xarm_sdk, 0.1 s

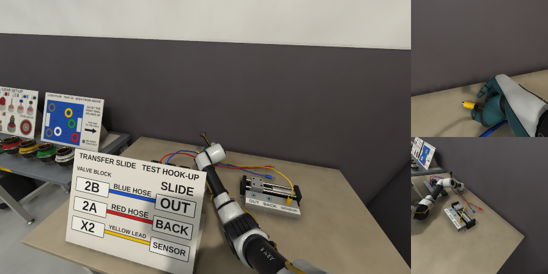R 700 -420 29, 67 26 -70, 36 -93 0, 16, tips 15 25 124, 15 69 125, 6 44 74, -10 40 66, -21 39 60. Base. Head -31 28. Camera 106 -52 561, 72 -46 -53, -52 -85 4
arm.set_servo_cartesian([700.1, -420.0, 28.7, -179.8, -45.6, 21.1])
arm.set_gripper_position(145)
arm.move_thumb(14.8, 24.9, 124.0)
arm.move_index(15.1, 68.6, 125.5)
arm.move_middle(6.2, 43.9, 73.9)
arm.move_ring(-9.8, 40.5, 66.1)
arm.move_little(-21.3, 39.3, 59.7)
base.move(0.0, 0.0, 0.0)
head.move(-31.5, 28.1)

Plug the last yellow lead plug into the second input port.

arm.set_servo_cartesian([710.8, -414.9, 16.5, -179.9, -45.7, 21.1])
arm.set_gripper_position(148)
arm.move_thumb(14.5, 24.7, 124.0)
arm.move_index(14.9, 68.4, 125.5)
arm.move_middle(6.3, 44.1, 73.0)
arm.move_ring(-9.8, 40.1, 65.8)
arm.move_little(-21.1, 39.3, 59.7)
base.move(0.0, 0.1, 0.0)
